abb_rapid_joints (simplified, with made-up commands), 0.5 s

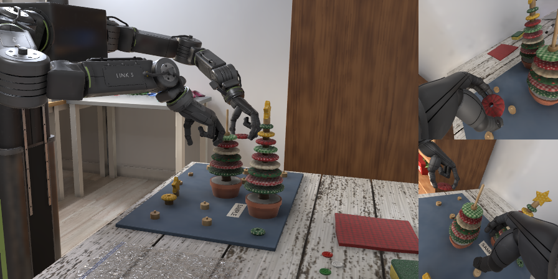R joints 66 49 -78 113 57 -52 50, 513 -88 171, -8 26 -96, 92 38 3, 49, tips 12 9 104, 20 70 105, 5 70 105, -8 34 55, -18 33 50. L joints 78 53 -96 102 61 -38 59, 559 149 142, -6 -33 -94, -99 17 0, 42, tips 13 -10 104, 20 -64 105, 6 -65 105, -8 -33 49, -18 -33 44. Torso joints 746. Base. Camera 843 -1085 409, -29 93 -22, 95 30 1
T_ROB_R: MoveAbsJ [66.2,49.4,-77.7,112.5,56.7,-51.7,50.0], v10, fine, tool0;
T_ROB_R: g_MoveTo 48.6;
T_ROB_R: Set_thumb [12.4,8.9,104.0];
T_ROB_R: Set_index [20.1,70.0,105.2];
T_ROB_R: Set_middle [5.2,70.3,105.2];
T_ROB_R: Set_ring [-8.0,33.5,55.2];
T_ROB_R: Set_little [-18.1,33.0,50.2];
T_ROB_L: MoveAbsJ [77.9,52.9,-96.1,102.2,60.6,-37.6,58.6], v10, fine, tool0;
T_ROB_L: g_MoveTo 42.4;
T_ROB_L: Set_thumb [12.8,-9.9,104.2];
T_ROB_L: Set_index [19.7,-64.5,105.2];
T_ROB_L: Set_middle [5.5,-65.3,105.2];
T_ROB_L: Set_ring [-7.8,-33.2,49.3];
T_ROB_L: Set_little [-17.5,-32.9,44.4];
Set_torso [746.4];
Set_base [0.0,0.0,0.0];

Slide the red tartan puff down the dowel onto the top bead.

T_ROB_R: MoveAbsJ [46.3,59.3,-77.9,120.5,32.0,-43.8,70.2], v300, fine, tool0;
T_ROB_R: g_MoveTo 49.5;
T_ROB_R: Set_thumb [12.6,8.3,103.9];
T_ROB_R: Set_index [20.1,70.4,105.2];
T_ROB_R: Set_middle [5.2,70.6,104.6];
T_ROB_R: Set_ring [-8.0,33.6,55.2];
T_ROB_R: Set_little [-18.0,33.1,50.3];
T_ROB_L: MoveAbsJ [88.6,44.6,-90.0,107.3,65.8,-53.8,67.0], v300, fine, tool0;
T_ROB_L: g_MoveTo 27.9;
T_ROB_L: Set_thumb [13.5,-18.6,103.5];
T_ROB_L: Set_index [19.2,-59.7,104.6];
T_ROB_L: Set_middle [4.7,-61.0,104.2];
T_ROB_L: Set_ring [-8.8,-34.2,48.3];
T_ROB_L: Set_little [-17.5,-33.9,43.4];
Set_base [-0.1,0.1,0.0];
